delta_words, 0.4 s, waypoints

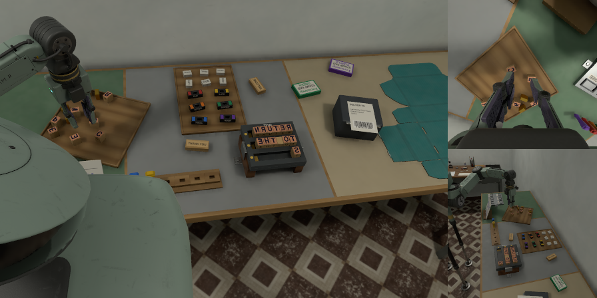R -316 749 647, 0 100 0, -77 0 -63, 31. Base. Camera 865, 6 80 60, 100 -7 0

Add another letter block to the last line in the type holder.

R left 38 down 38 away 4 cw 5 B500500500
